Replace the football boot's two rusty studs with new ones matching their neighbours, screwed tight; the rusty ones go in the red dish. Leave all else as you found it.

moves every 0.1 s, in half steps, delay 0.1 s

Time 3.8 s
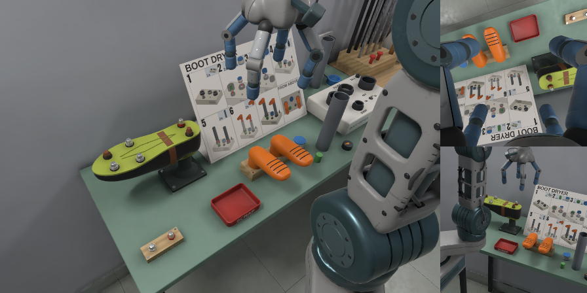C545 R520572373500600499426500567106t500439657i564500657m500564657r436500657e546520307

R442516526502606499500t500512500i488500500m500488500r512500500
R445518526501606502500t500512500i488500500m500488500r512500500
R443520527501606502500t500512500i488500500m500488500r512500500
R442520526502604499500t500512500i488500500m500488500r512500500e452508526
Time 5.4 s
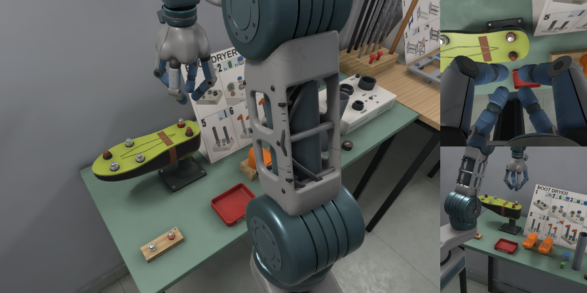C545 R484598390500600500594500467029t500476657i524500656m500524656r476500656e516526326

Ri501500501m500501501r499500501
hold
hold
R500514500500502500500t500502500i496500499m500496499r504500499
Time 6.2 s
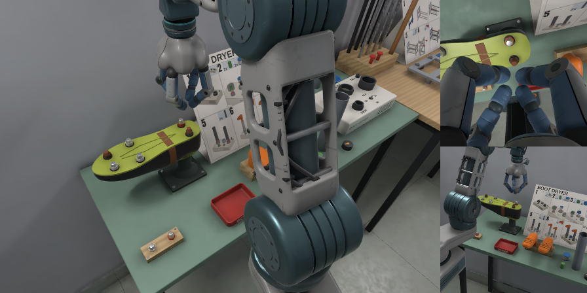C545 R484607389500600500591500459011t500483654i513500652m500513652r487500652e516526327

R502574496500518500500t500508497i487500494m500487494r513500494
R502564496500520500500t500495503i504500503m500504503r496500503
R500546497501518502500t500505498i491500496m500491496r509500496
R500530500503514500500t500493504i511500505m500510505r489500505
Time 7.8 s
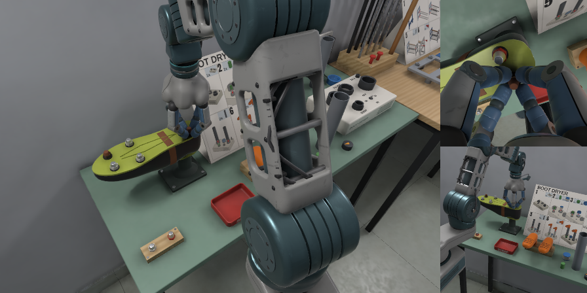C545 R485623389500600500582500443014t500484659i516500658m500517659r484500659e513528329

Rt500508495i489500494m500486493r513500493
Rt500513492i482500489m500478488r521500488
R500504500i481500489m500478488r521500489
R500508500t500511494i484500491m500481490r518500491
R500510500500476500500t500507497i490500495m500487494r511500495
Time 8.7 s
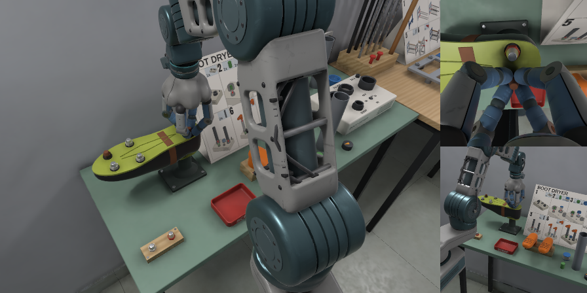C545 R485623389500600500600500509012t500485657i515500657m500516658r485500658e515528330

R500510500500390500500e516506511
R500510500498390501500e518506511
R501510502497390500500
R498510501499390498500
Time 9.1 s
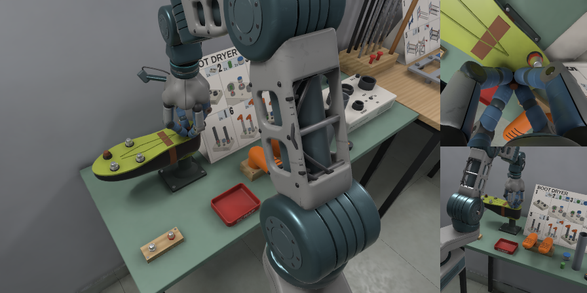C545 R485623389500600500571500571012t500485657i515500657m500516658r485500658e518529332

R500510500500390500500
R500510500500390500500
R498510501500390500500
R498510501499390498500
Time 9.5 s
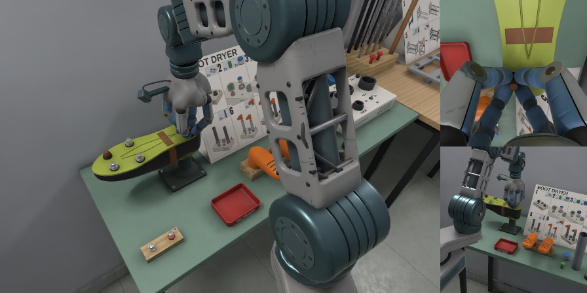C545 R485623389500600501490499599012t500485657i515500657m500516658r485500658e520530332

R498510501499390498500
R498510501497390500500
R500510500498390501500
R500510500500390500500
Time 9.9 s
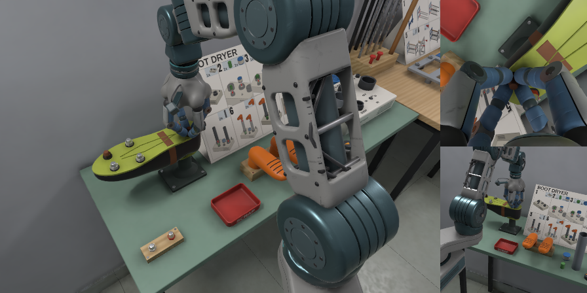C545 R485623389500600500428500570012t500485657i515500657m500515658r485500658e521530333

R498510501500390500500
R498510501499390498500e510512507
R498510501499390498500
R500510500500390500500
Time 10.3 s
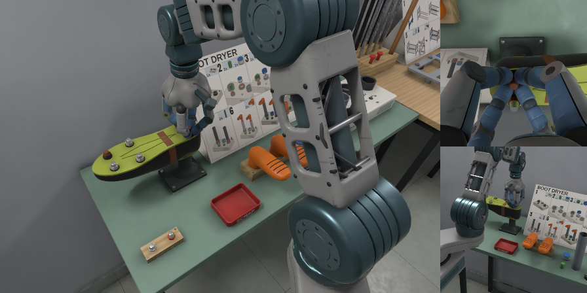C545 R485623389500600500401500488012t500485657i515500657m500515658r485500658e523532334

R500510500500392500500
R500510500500390500500
R498510501499390498500
R500508500499406498500
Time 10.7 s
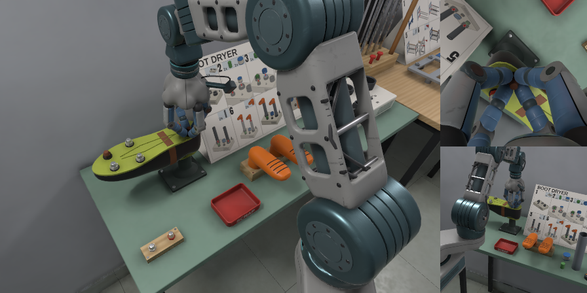C545 R485623389500600500431500427012t500485657i515500657m500516658r485500658e524533334

R500504500500434500500
R500502500500460500500
R500502500
hold
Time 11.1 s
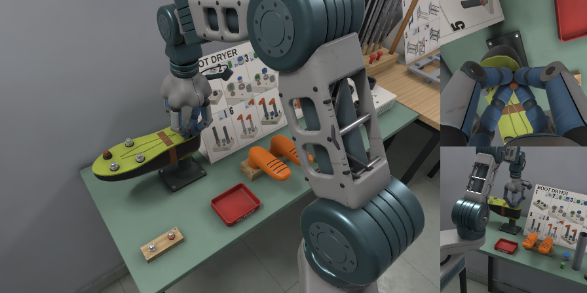C545 R485623389500600500459500409011t500485657i515500657m500515658r485500658e525533334

hold
R500498500500502500500t500503499i496500498m500495498r504500498
R500494500500508500500t500499500i501500500m500499500r501500500
R500494500500516500500t500498500i502500500m500502500r498500500
R500498500500526500500t500496500i504500500m500504500r496500500
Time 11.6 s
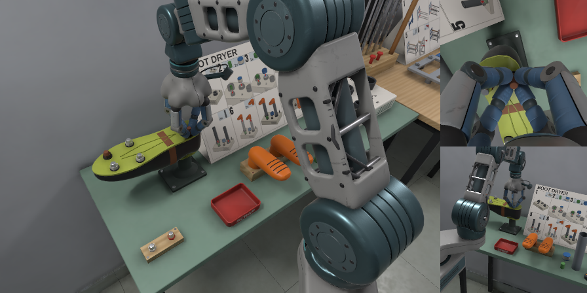C545 R485622389500600500455500411012t500485657i515500657m500516658r485500658e525533334

R500500500500558500500
R500500500500592500500m500503500r496500500
R500500500500608500500t500499500r498500500
R500500500500610500500
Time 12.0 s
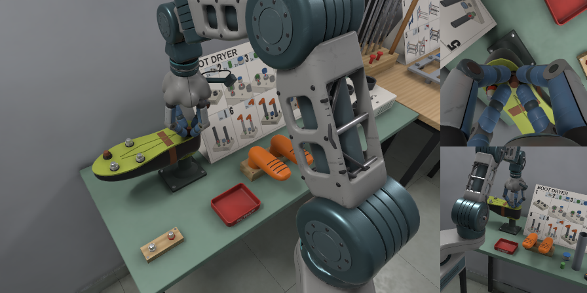C545 R485622389500600500412500452019t500481657i519500657m500520658r481500658e524532333

R498500501500610500500e498500501
R500500500500610500500
R502500499500612500500
R500500500500612500500
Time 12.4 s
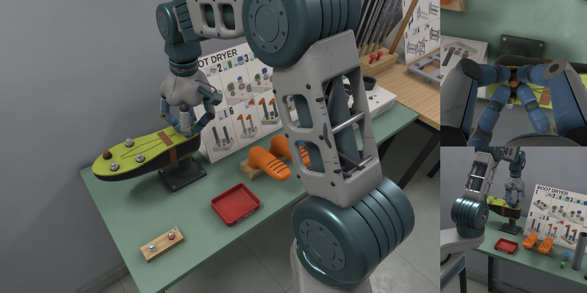C545 R485622389500600500402500520020t500481657i519500657m500520658r481500658e523531333

R498500501500610500500
R500500500500610500500
R500500500500610500500
R500500500501610502500
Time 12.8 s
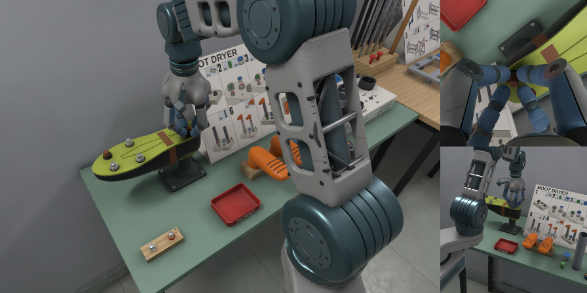C545 R485622389501600500447500585020t500481657i519500657m500520658r481500658e521530333

R500500500501610502500
R500500500500612500500
R500500500500612500500
R500500500500610500500
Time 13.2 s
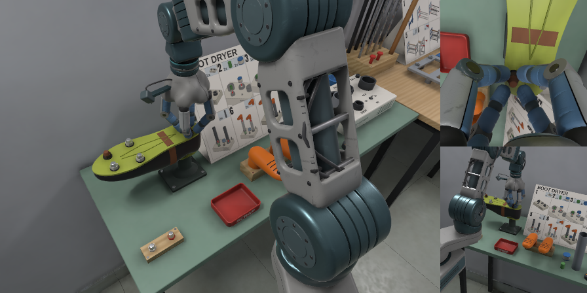C545 R485622389500600500535500594020t500481657i519500657m500520658r481500658e519529332

R500500500500610500500e496500498
R500500500500610500500
R500500500500612500500
R500498500500612500500
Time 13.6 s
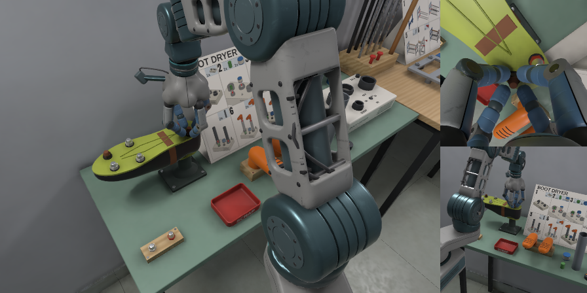C545 R485622389500600500592500539020t500481657i519500657m500520658r481500658e517529331

R500500500500610500500
R502500499500610500500
R500500500500610500500
R500500500502604499500
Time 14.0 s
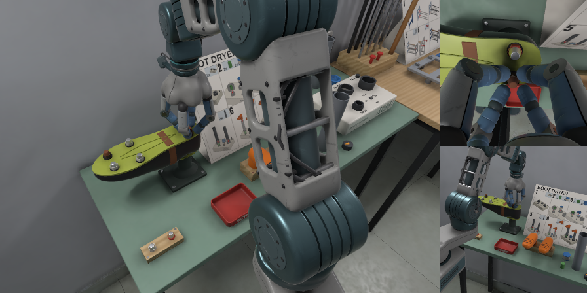C545 R485622389500600500592500460020t500481657i519500657m500520658r481500658e514528330

R500500500502566499500
R500500500500524500500
R500500500
hold
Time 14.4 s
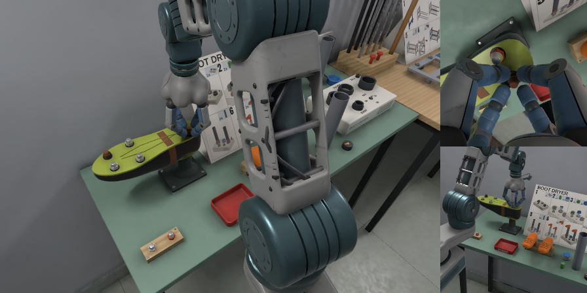C545 R485622389500600500576500435020t500481657i519500657m500520658r481500658e513528329

hold
R499500498500496500500t500505500i496500500m500494499r506500499
R500500500500492500500
R500500500500486500500t500505500i495500500m500494500r505500500
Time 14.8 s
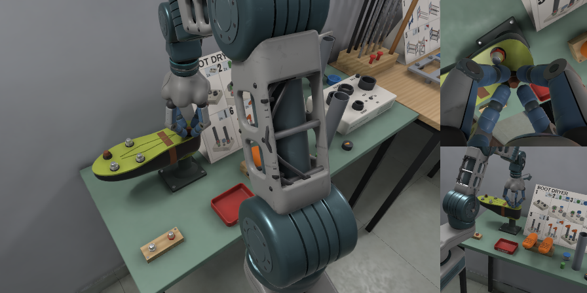C545 R485622389500600500577500436015t500483657i517500657m500517657r483500657e513528329

R500498500500474500500t500505500i495500500m500498500r504500500
R500500500500440500500t500503500i495500500m500501500r499500500
R500500500500406500500t500502499i496500498m500495498r504500498
R502500499500390500500t500505496i491500494m500488494r510500494e518502507
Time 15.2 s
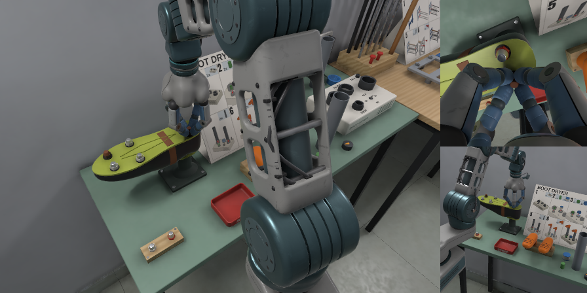C545 R485622389500600500593500464010t500487658i514500658m500516658r485500658e514528330

R502500499500386500500t500509494i487500491m500483491r516500491
R500500500500386500500i486500492r515500492
R500500500500386500500
R500498500500386500500
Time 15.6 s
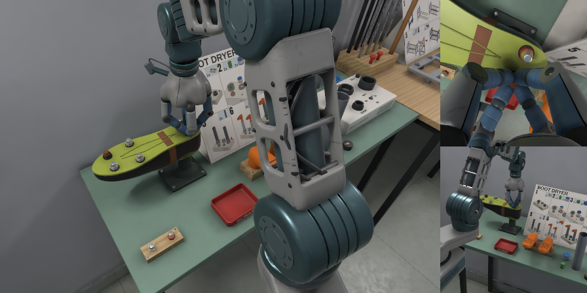C545 R485622389500600500584500554007t500487656i513500657m500514657r487500656e517528331

R500498500500386500500
R501500502498386501500
R501500502498386501500
R500500500500386500500
